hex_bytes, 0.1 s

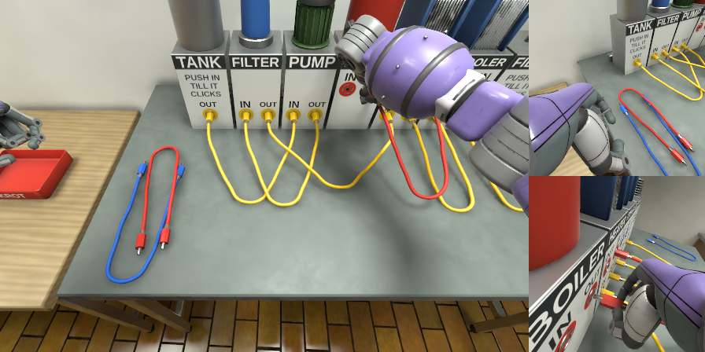R 275 382 528, 0 94 33, 100 0 -1, 1, tips 17 37 106, 19 61 107, 6 45 63, -10 43 56. L -397 312 283, 41 87 -26, -18 -21 -96, 16, tips 17 -25 106, 17 -69 108, 6 -43 74, -10 -40 66. Base. Head 0 52. Camera 503, 0 79 62, 100 0 0

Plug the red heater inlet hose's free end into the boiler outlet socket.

81A7FE8057FF7FB80BFFF800800800800800800800800800800800800800800800800800800D53800800800800800800800800800800800800800800800800800
